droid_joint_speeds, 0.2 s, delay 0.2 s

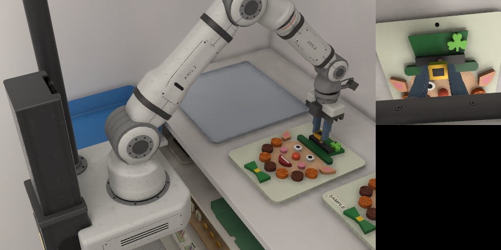R joints 4 40 96 0 44 -5, 628 -36 913, 0 0 -100, 2 -100 0, 29. Torso joints 521. Base. Camera -240 -937 1808, 35 73 -58, 89 -45 -3

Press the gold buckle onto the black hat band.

[0.01, 0.00, -0.01, 0.01, 0.02, -0.01, 1.00, 0.000, 0.000, 0.000, 0.00]
